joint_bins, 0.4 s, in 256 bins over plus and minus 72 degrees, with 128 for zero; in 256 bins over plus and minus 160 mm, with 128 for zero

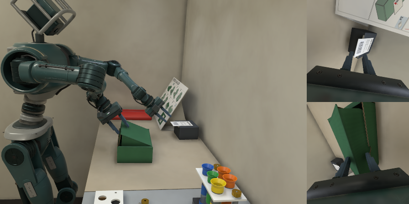R joints 93 30 -119 128 -145 74 22, 418 -75 968, 60 9 -80, -80 -2 -60, 47. L joints 81 28 -104 83 -150 55 0, 654 131 961, 76 3 -65, 64 10 76, 28. Torso joints 473. Base. Camera 490 -1264 1403, 6 97 -24, 100 -5 5

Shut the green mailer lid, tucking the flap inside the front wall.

134 130 138 108 197 110 87 146 128 128 128 128 128 128 128 59 128 128 128 128
